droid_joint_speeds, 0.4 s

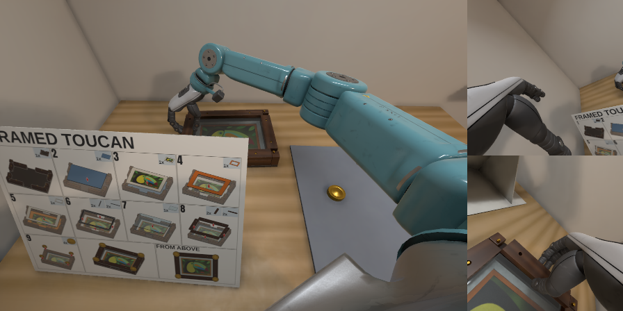R joints 90 26 -74 60 98 -64 -38, 651 -123 64, -3 1 -100, 42 91 0, 27, tips 15 25 124, 23 68 125, 6 67 125. L joints 22 139 51 116 118 -72 59, 387 190 483, 31 0 -95, -95 0 -31, 96, tips 15 12 123, 21 -106 124, 4 -106 125. Torso joints 209. Base. Head -28 49. Camera 180 -36 459, 58 -31 -75, -47 -88 0

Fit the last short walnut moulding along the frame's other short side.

[-0.03, 0.04, -0.03, 0.12, -0.10, 0.09, 0.05, 0.87, 0.000, 0.000, 0.000, 0.000, 0.000, 0.000, 0.000, 0.000, 0.000, 0.00, 0.00, 0.00, 0.00, 0.00, 0.00, 0.00, 0.00, 0.000, 0.000, 0.000, 0.000, 0.000, 0.000, 0.000, 0.000, 0.000, 0.000, 0.000, 0.000, 0.000, 0.00, 0.00]
